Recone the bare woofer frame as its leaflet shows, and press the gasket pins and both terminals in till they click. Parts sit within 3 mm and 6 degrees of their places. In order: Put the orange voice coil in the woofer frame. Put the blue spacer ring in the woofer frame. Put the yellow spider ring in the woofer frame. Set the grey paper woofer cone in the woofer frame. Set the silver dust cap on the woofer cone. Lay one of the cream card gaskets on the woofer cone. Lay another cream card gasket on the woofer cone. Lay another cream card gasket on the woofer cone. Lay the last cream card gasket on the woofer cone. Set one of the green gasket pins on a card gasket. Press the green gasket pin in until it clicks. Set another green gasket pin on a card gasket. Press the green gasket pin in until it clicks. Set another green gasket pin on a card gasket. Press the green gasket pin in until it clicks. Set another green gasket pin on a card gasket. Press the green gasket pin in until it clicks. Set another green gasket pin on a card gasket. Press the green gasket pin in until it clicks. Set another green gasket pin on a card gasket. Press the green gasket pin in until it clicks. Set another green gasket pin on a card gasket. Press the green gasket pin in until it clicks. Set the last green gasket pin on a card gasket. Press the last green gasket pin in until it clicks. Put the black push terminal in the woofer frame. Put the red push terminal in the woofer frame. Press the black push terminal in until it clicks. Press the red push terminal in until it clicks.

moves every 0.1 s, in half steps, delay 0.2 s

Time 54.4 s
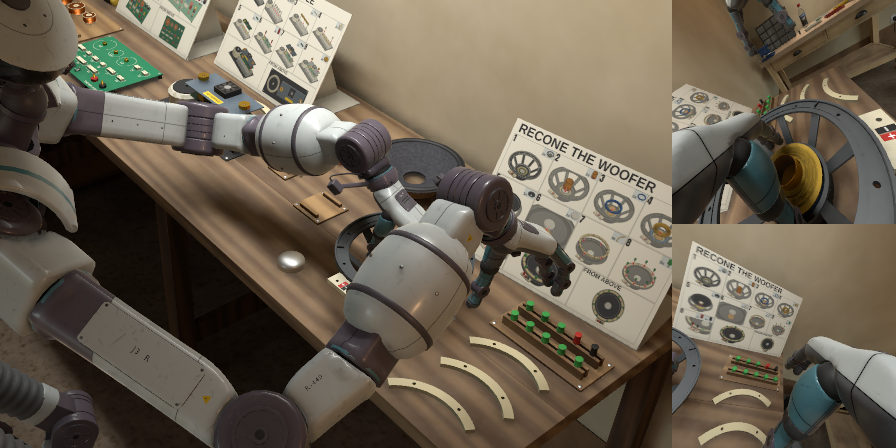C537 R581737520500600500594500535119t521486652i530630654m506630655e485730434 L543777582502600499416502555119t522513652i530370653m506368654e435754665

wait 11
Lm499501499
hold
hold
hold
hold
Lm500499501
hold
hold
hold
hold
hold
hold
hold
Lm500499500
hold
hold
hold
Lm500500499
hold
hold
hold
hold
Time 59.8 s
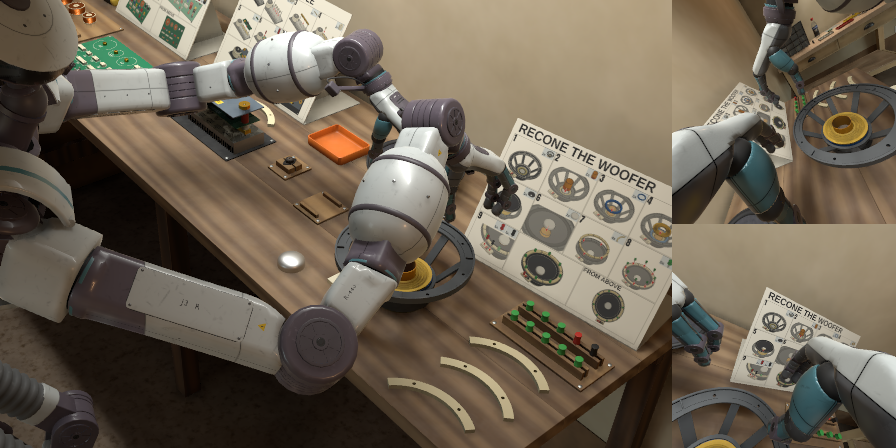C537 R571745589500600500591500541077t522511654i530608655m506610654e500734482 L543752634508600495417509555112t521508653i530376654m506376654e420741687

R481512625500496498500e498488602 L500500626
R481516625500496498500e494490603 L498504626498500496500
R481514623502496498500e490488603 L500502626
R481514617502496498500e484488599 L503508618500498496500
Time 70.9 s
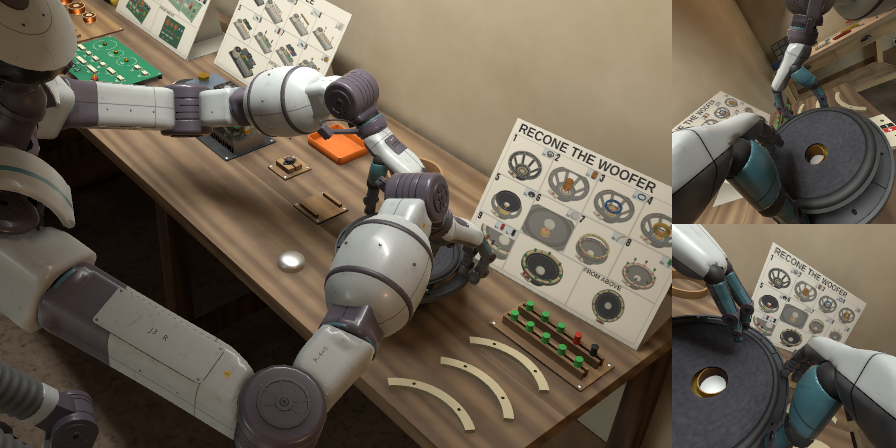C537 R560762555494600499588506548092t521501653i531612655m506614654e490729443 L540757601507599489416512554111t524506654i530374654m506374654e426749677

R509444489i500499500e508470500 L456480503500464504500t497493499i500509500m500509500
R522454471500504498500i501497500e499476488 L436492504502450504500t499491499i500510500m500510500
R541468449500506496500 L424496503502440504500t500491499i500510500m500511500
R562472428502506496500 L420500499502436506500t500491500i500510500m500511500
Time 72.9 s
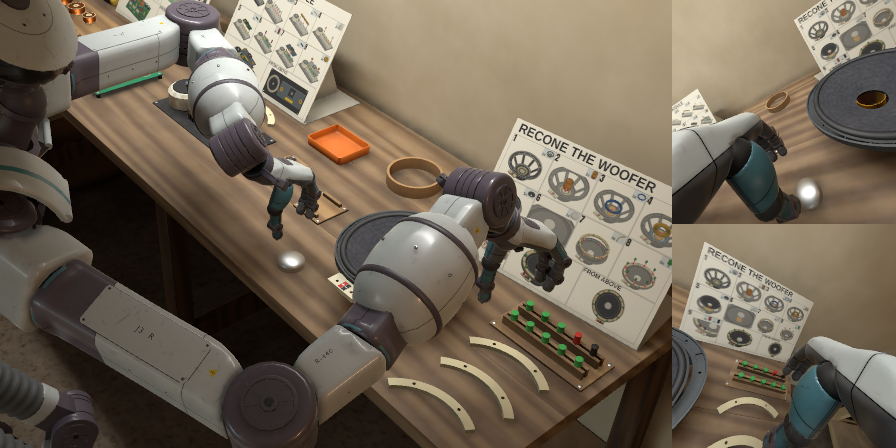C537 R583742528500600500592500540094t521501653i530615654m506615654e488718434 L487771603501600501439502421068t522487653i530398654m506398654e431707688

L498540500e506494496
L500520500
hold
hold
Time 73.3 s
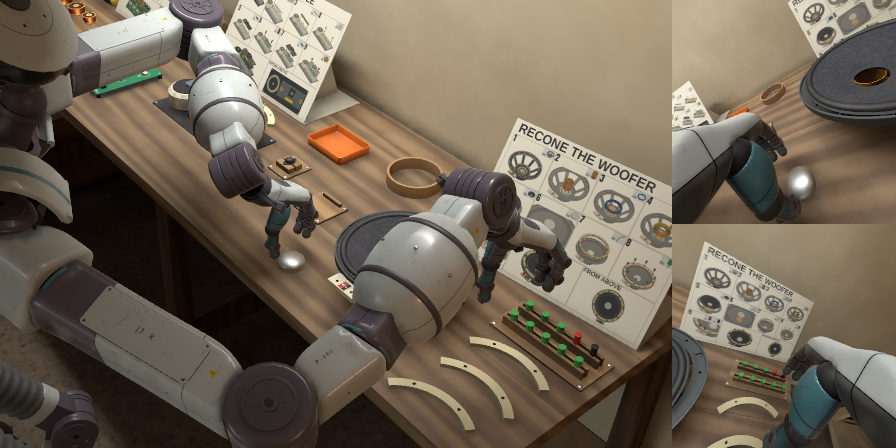C537 R583742528500600500592500540094t521501653i530615654m506615654e488718434 L486780603501600501439502421068t522487653i530398654m506398654e432704687

hold
Rt502501500i500501500
Rt526512502i501514497m500508501
Rt559546492i504537487m500526500
Rt568577470i506546479m500549491
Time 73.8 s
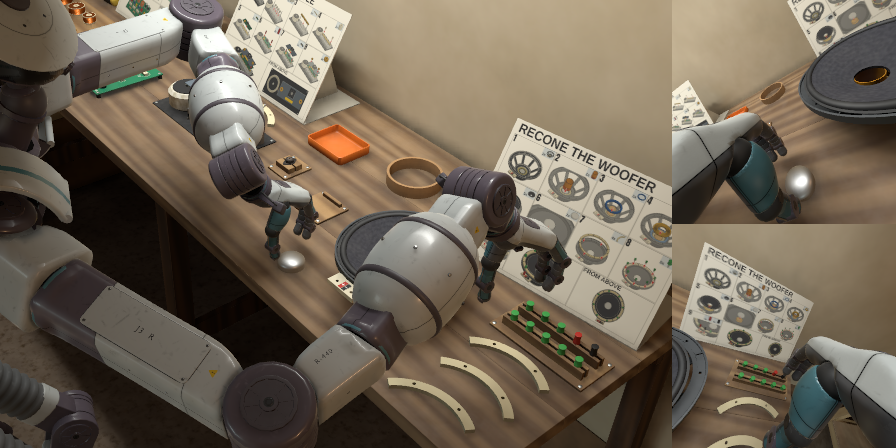C537 R583742528500600500592500540094t522501653i530615654m506615654e488718434 L486780603501600501439501421068t522487653i530398654m506398654e432704687

Rt540596448i506543472m500556479
Rt493587445i504524481m501545474
Rt476554463
Rt484520488i500504496m500504496
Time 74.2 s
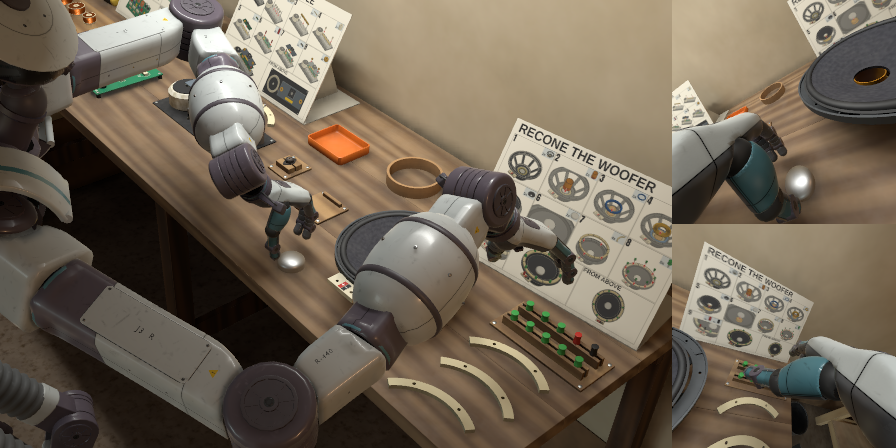C537 R583742528500600500592500540069t597574627i536663634m506664647e488718434 L486780603501600501439501421068t522487653i530398654m506398654e432704687

Rt498496505i494485514m499481514
Rt496479515i488447532m499430526
Rt482464516i490407532m501386494
Rt463453507i495409515m503395453
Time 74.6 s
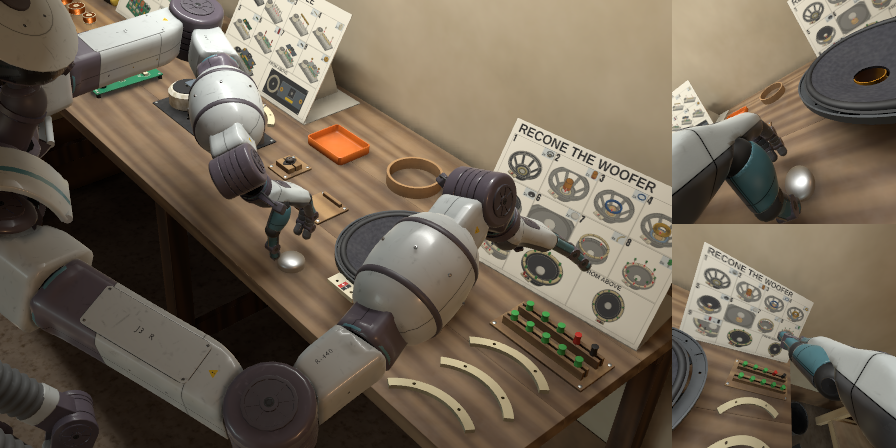C537 R583742528500600500592500540032t579624595i536671626m506680635e488718434 L486780603501600501439501421068t522487653i530398654m506398654e432704687

Rt455454492i500437498m502442445
Rt458453493i501473495
Rt457452494i500488497m501497490
Rt460453490i499493498m501499493
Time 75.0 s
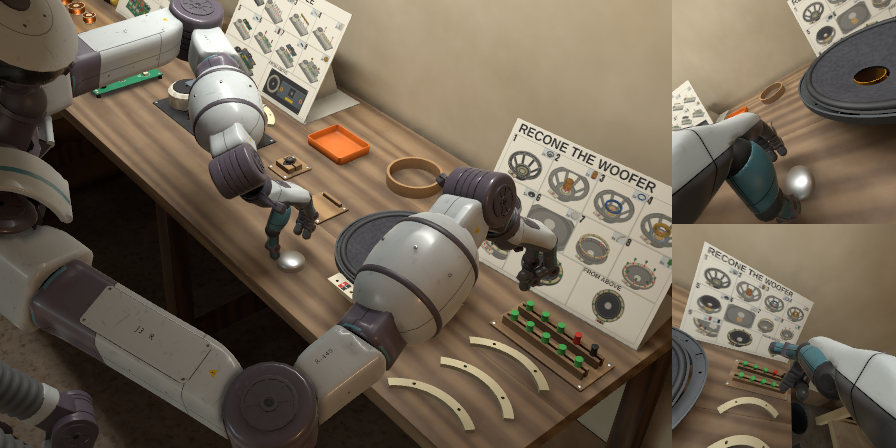C537 R583742528500600500592500540000t578606608i524575657m508556607e488718434 L486780603501600501439501421068t522487653i530398654m506398654e432704687

R494500502500498500500t463453489m500500494 L500494500
R479502511504494498500t463452488i498492498m500501496 L500474500e500480500
R457506523506490496500t464453488 L502450502e502444498
R432508536508486496500t464452489i497492498 L504426506e496420502
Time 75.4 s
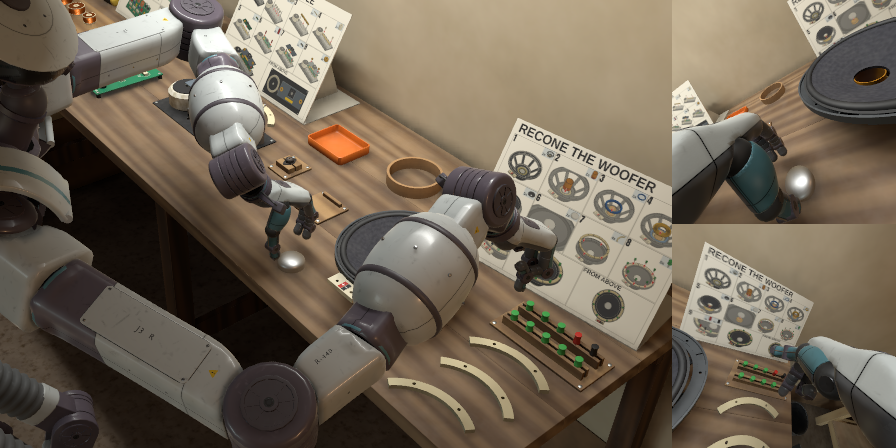C537 R583742528500600500592500540000t573604612i524571656m509554594e488718434 L486779603501600501439501421068t522487653i530398654m506398654e432704687

R413510545510480493500t463451490 L507412512e490400501
R403512552512478493500t458448494i496493498 L511410521500502502500e477406509
R397514554514476493500t457447495i496494498 L518416531500512502500e459424522
R397514556514476493500t458448496 L525428545500534502500
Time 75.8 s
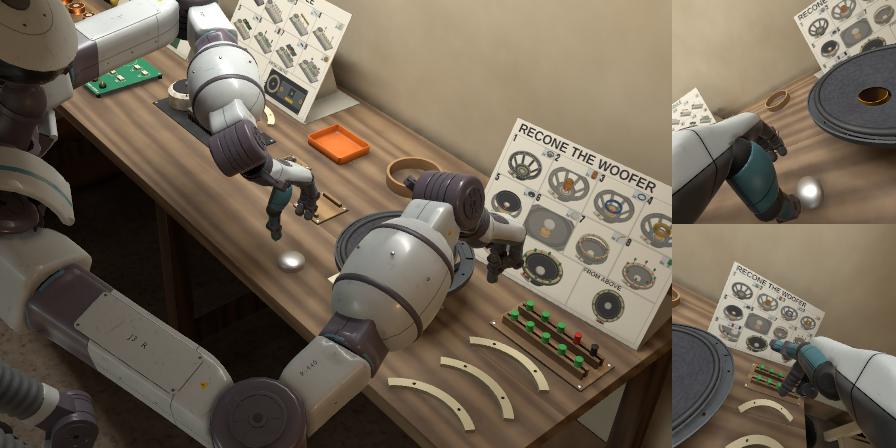C537 R570744536504600505587494549000t581607604i524570656m509554593e483721428 L487766604502600501439502421068t522487653i530398654m506398654e431689687

R397514558514476495500t459447495 L529440552500552502500
R395514558514476495500t459447495i497495498 L534452564498562500500e390508567
R395514558514476493500t458447495 L538462570498562500500
R397514556514476493500t456445493i497494498 L538472570498556500500
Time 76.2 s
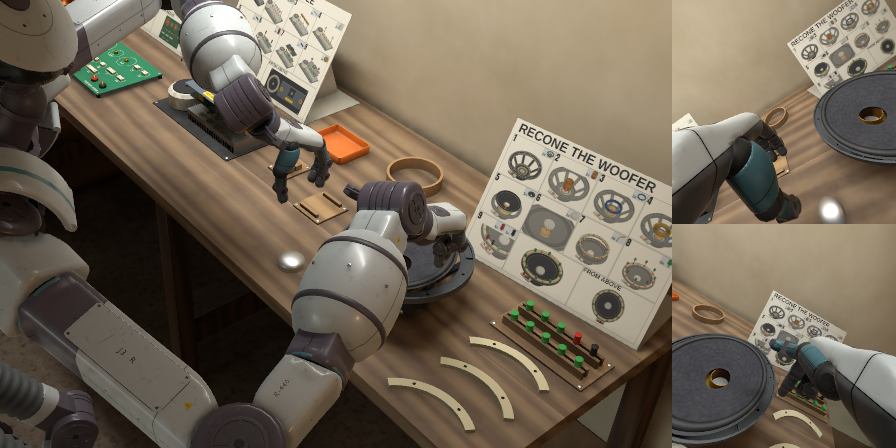C537 R549746548508599515577484562000t581607604i524570656m509554593e478725422 L492750612500600501423501436068t522487653i530398654m506398654e418678695

R399516554514474495500t458446494i497496499 L536480560498548498500
R403518552514474495500t457446494i498496499e490520495 L527488544498534498500
R413524547512478495500t457445493i498495498e492520498 L516492529498522498500
R436536536508484496500t457445494i498495499 L509496513
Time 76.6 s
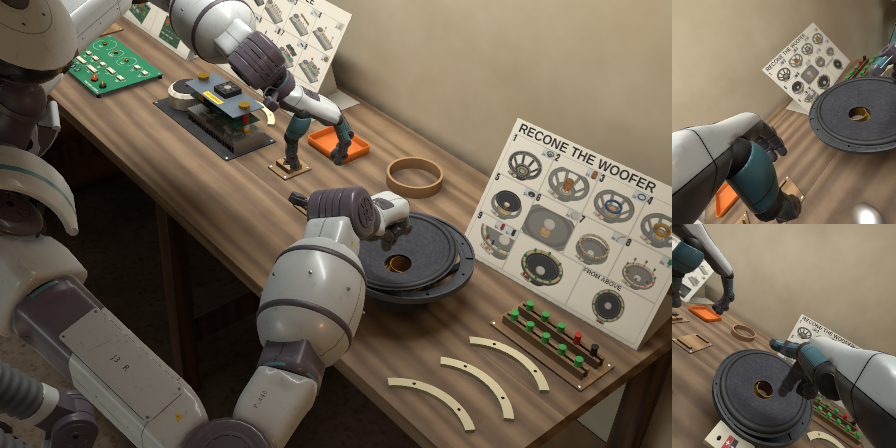C537 R527749560510596526563474573000t581607604i524571656m509554593e474730420 L500743626500600501404500472068t522487653i530398654m506398654e398681706

R461546522506490498500t455444492i499495499 L502498504
R483546509t454444492i499497499 L500504500500500500500
R494534502t456445494
R500516500t455445493i499496499
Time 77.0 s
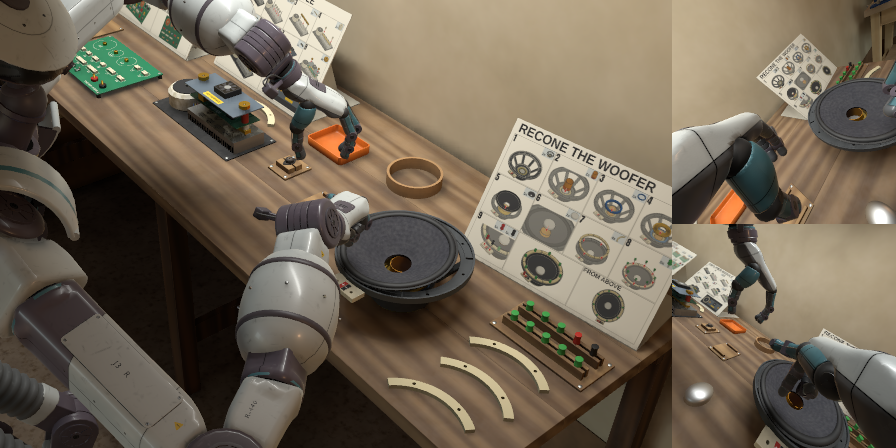C537 R512757569510594533553467578000t581607604i524572657m509554593e472737420 L502742630500600500402500482068t522487653i530398654m506398654e394682708

Rt455445494i499497499 L500500500
R500500500t453443492
Rt453443492i500495499
R500502500t454445493i500493498
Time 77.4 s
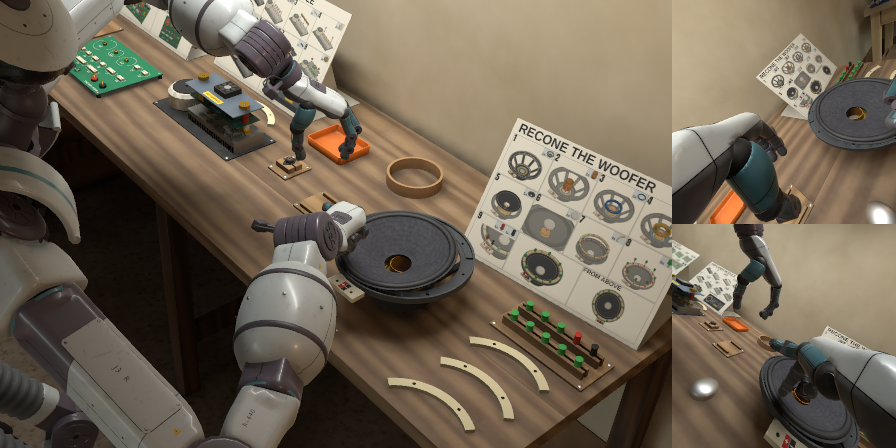C537 R512760569510594533553467578000t581607604i524571657m509554593e471737419 L502742630500600500402500482068t522487653i530398654m506398654e394682708

R500506500t455445493i500496499
R500510500t454445493i500495499
R500512500t452443492i500498500
R500512500t454444492i500495499
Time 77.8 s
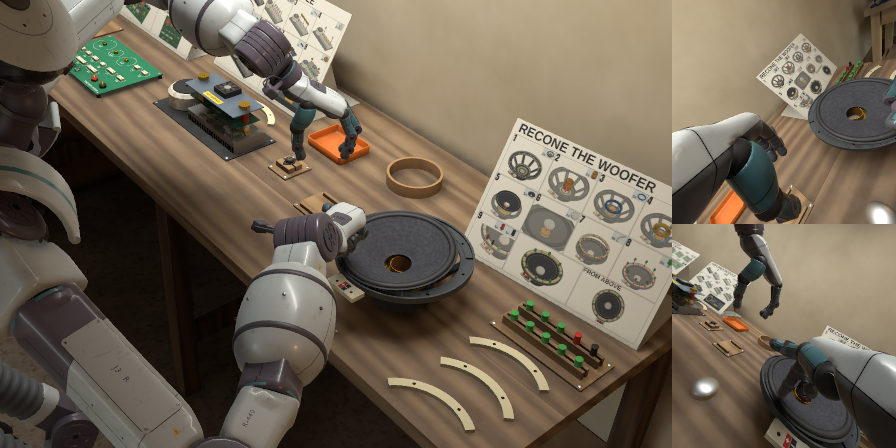C537 R512761569510594533553467578000t581607604i524569656m509554593e471738419 L502742630500600500402500482068t522487653i530398654m506398654e394682708

R500512500t453444493i500496499
R500512500t454444492i501495499
R500500500t453445493
Rt453445493i501494498
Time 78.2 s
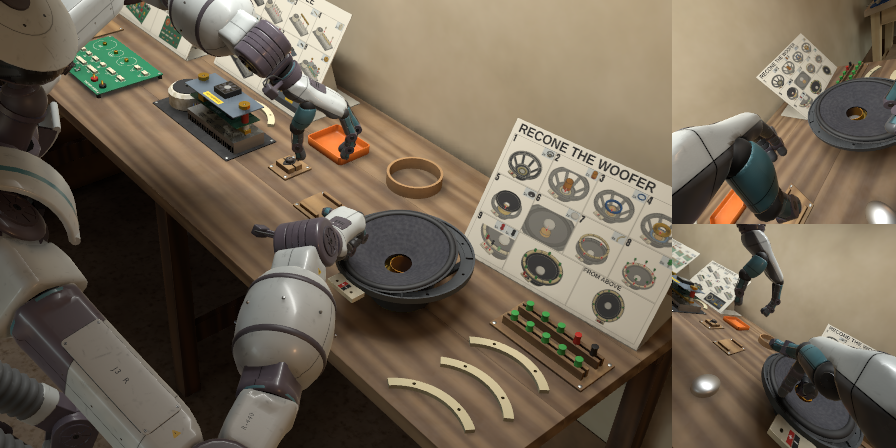C537 R512763569510594533553467578000t581607604i524570656m509554593e470739419 L502742630500600500402500482068t522487653i530398654m506398654e394682708

Rt451443491i501492498
Rt453445493i501495499
Rt453445493i501496498
Rt453445493i501495498
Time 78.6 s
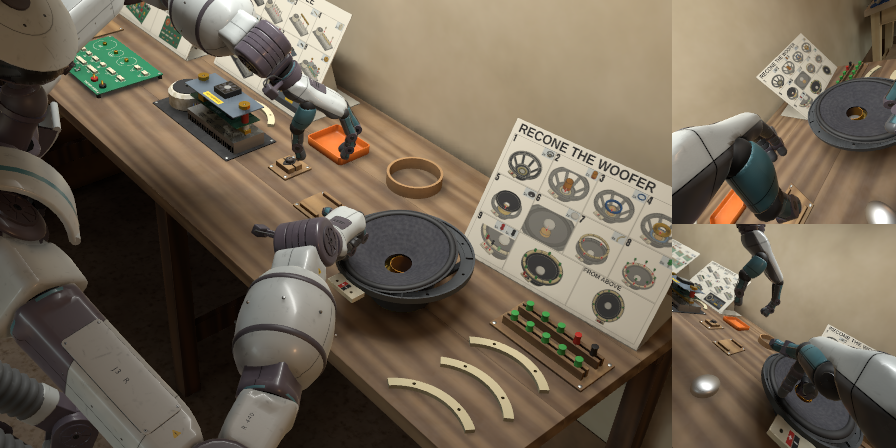C537 R512763569510594533553467578000t581607604i524569656m509554593e470739419 L502742630500600500402500482068t522487653i530398654m506398654e394682708

Rt453445493i502492497
R500502500t453445493i501496498
R500504500t451443492i501495498
R500504500t450443491
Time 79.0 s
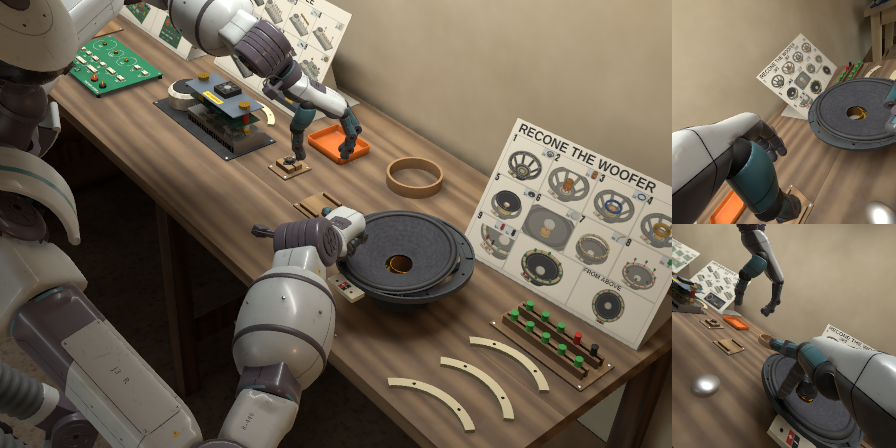C537 R512763569510594533553467578000t582607604i525566655m509554593e470739419 L502742630500600500402500482068t522487653i530398654m506398654e394682708

Rt452445493i502494498
R502504502t452445493i502494497
R506504504t450443492i502493497
R508504504t452445493i501493498
R510504503t453444489i501493498
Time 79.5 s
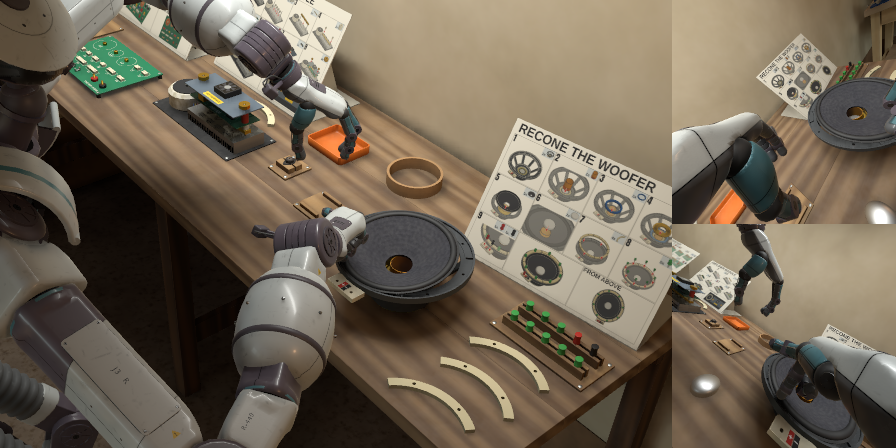C537 R513763569510594533553467578000t580606606i526564655m509554593e470739420 L502742630500600500402500482068t522487653i530398654m506398654e394682708

R510506503t457446485i500492497
R510506503t460449485i500490497
R510506503t461449486
R510508503t460447484i500491496
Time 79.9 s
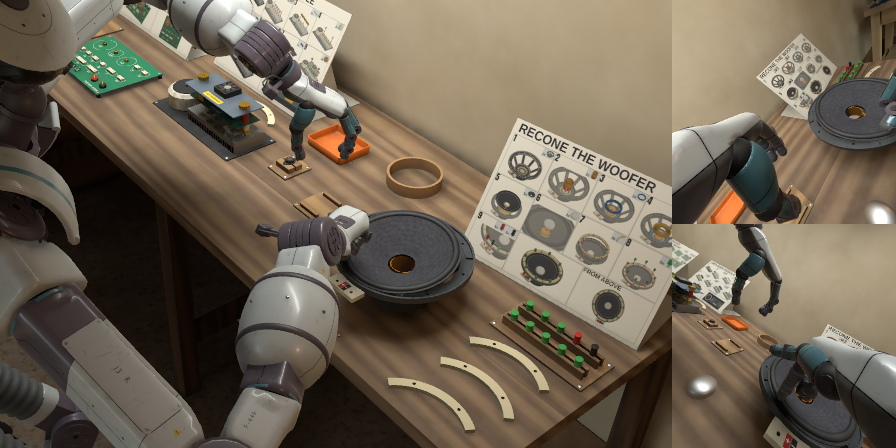C537 R514763570510594533553466578000t575604611i525563654m509554593e471739420 L502742630500600500402500482068t522487653i530398654m506398654e394682708

R510506503t460448488i500489496
R508504504t457446492
R506504502t456446493i499493497
R502502502t455445493i500492497
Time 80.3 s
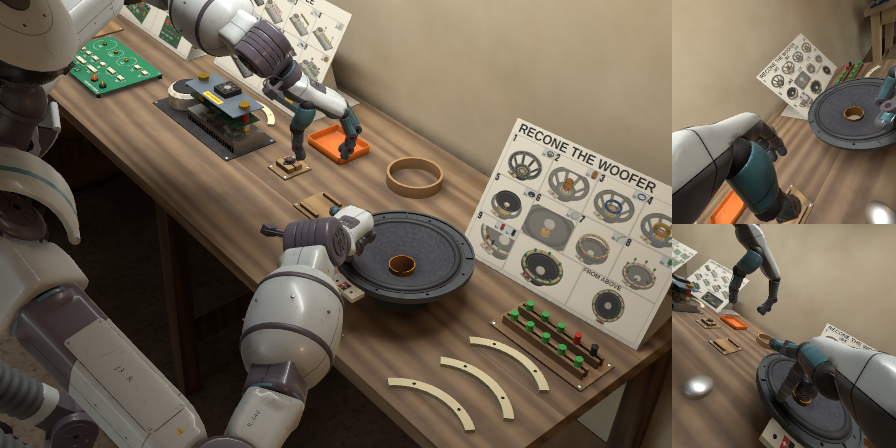C537 R516764570510594533553467578000t582607604i526559653m509554593e472739421 L502742630500600500402500482068t522487653i530398654m506398654e394682708

R500492500t455445493i500494497
R500476500t455445493
R502458500t454446493i499500500
R500448500t454446494i498506501
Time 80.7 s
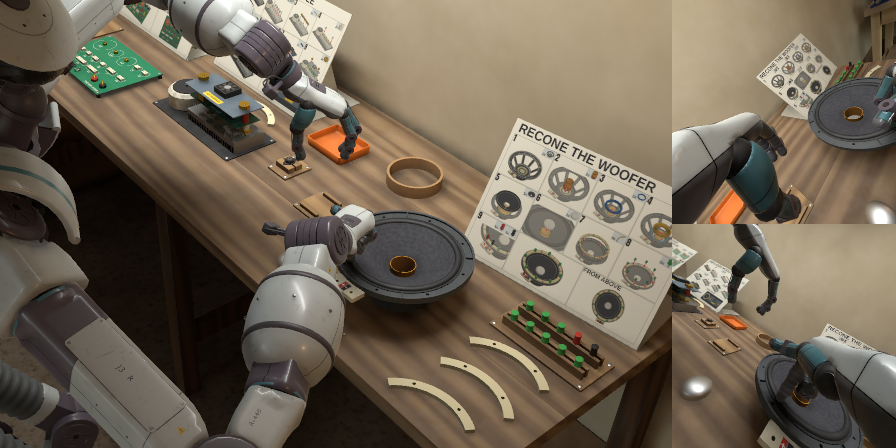C537 R516763571510594533553467578000t582607603i526560654m509554593e472739422 L502742630500600500402500482068t522487653i530398654m506398654e394682708

R498452500t452444492i498506502
R500464500t453445493
R500482500t453445493i499501500
R502492500t453445493i499501500
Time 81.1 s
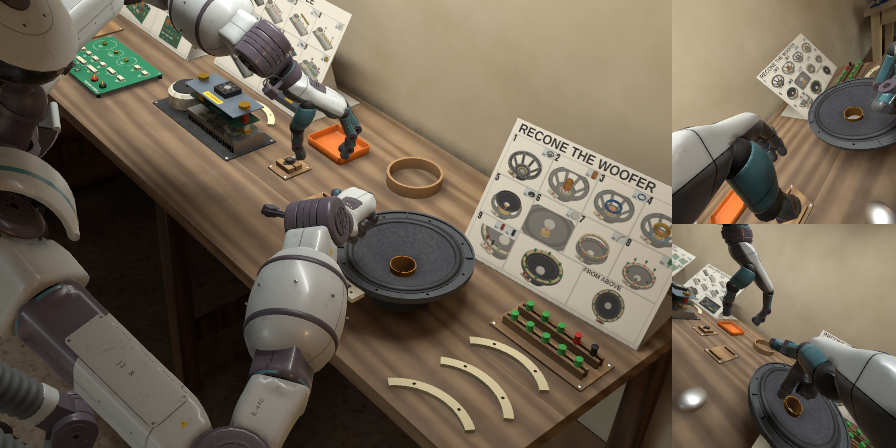C537 R516753571510594533553467578000t582607603i525566655m509554593e474736422 L502742630500600500402500482068t522487653i530398654m506398654e394682708

Rt453445493i499501500
Rt451443492
Rt451443492i500501500
R511498487498504502500t453445493i500498500 L493504488500492500500
R526496468496512504500t453445493e495480484 L484508473500478500500
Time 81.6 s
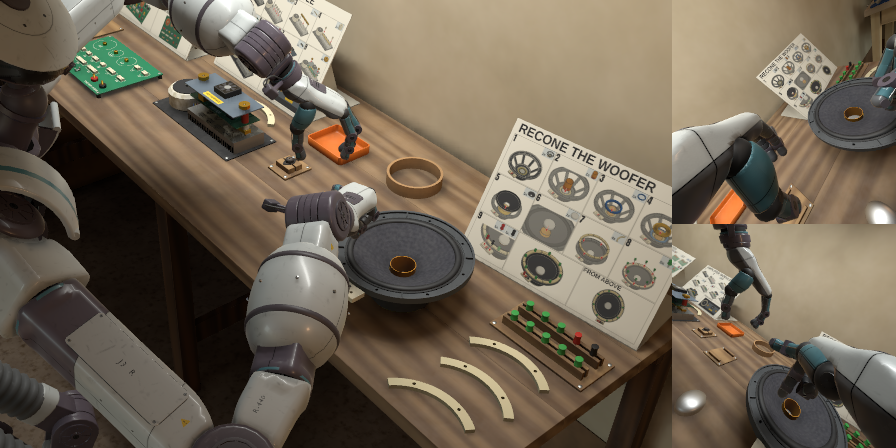C537 R517751571510594533553467578000t582607603i524568656m509554593e475735423 L502742630500600500402500482068t522487653i530398654m506398654e394682708

R547490443492520506500t453445492 L473516450500462498500
R564488424488526509500t451443492i501496499 L464522432502448498500
R575486411487530509500t451443492i501496499 L459534424502440500500e607492447
R582484405485532509500t452445493i500498500 L462544428502436500500e618494435
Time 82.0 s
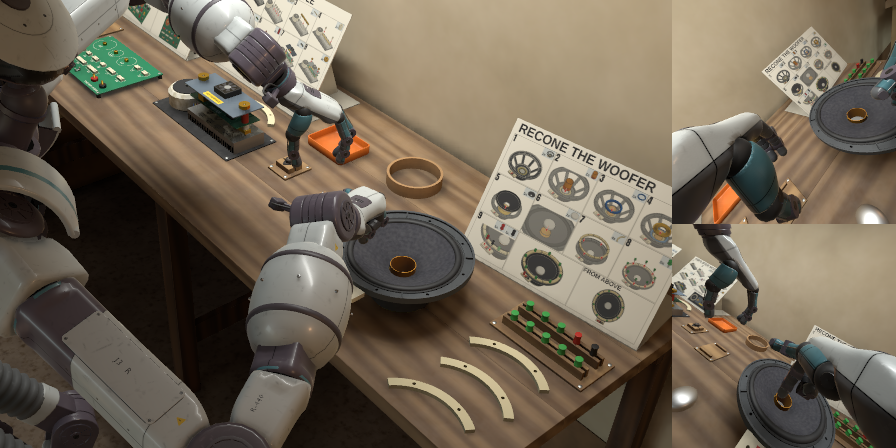C537 R522750564510595529560471575000t582607603i524568656m509554593e474732420 L499744625501600499406501467068t522487653i530398654m506398654e399682706

R584484403485534511500t453445493i501497499 L466554438502442500500e612506431
R582484405485534511500t452444492i501498499 L471564450504452502500
R582482405485534509500t451443492i501498500 L480566463502468502500
R581486407485534509500t450443492i500502500 L482576473
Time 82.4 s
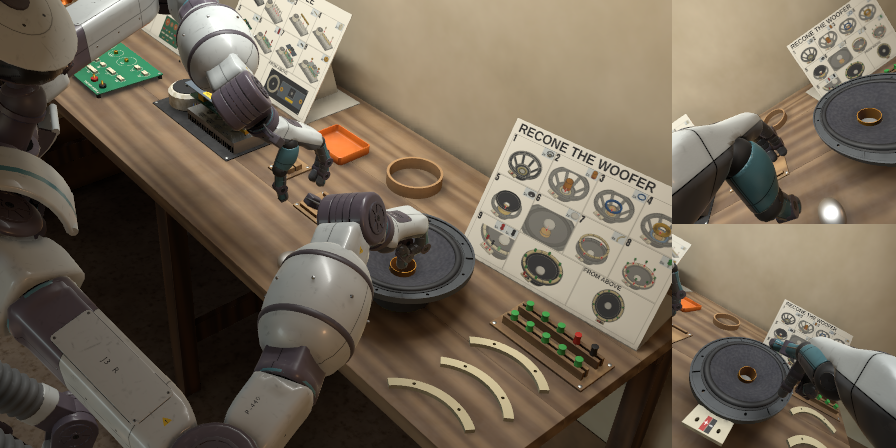C537 R538748544508598518577483561000t582607603i524568656m509555593e471725415 L491753610502600500428501430068t522487653i530398654m506398654e421682694

R577484411485532509500t452445493i500502500 L489580483e529542480
R571484420484530507500t453444489i499500500e514480507 L491582488e521540485
R556488437488524505500t460448486 L496570494e515536487
R540490458492516502500t462449485 L498552498
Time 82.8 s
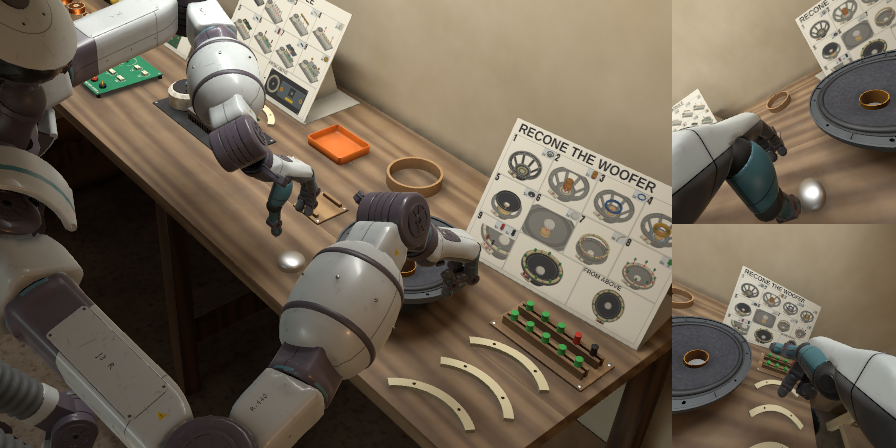C537 R555744523503600507591495542000t575605610i525569656m509555593e472720414 L487768604501600501439502421068t522487653i530398654m506398654e431691687

R521496479494508502500t458446485i499497499 L500530500
R508498492t457446491 L500512500
R500500500t454444492
Rt455445493i499497499
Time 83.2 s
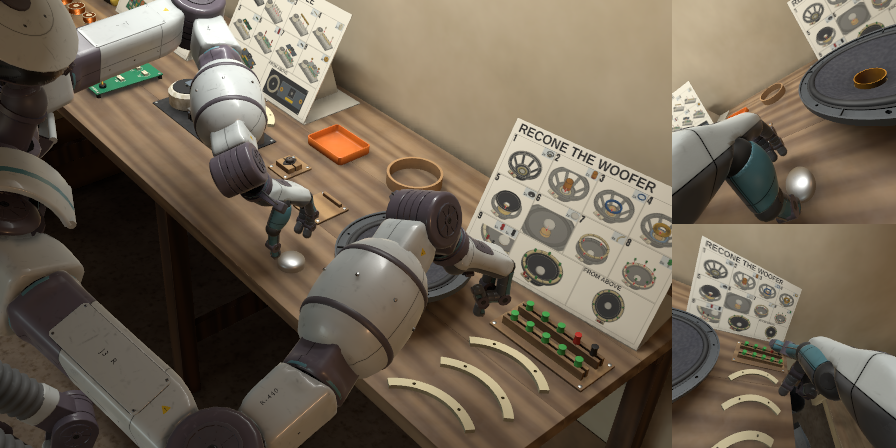C537 R564742513499600501596500530000t581607604i524572657m509555593e473718415 L487779603501600501439502421068t522487653i530398654m506398654e433697686

Rt455445493i500496499
Rt455445493i500498500 L500504500
Rt453443492 L500508498
Rt453443491i500497499 L500512498
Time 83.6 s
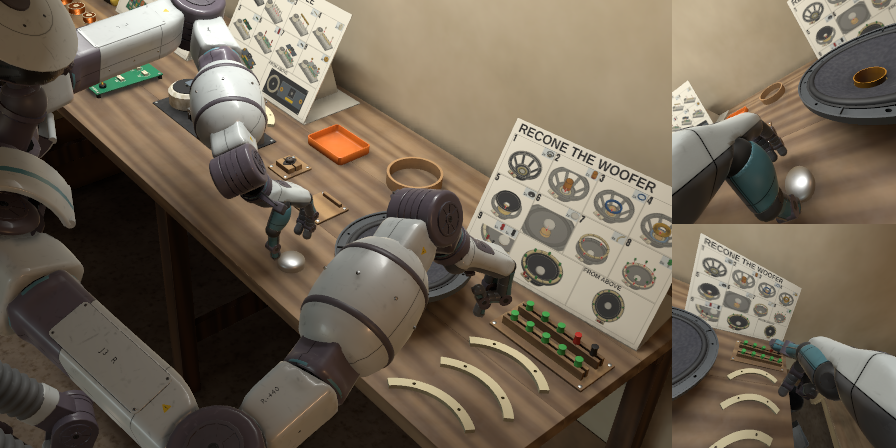C537 R564742513500600500596500530000t581607604i524571656m509555593e474718415 L487780603501600501439502421068t522487653i530398654m506398654e433697686

Rt454445493i500498499 L502512498
Rt452443492i500498499 L502512498
Rt454445493i500498500 L502510498
Rt452443492 L500512498
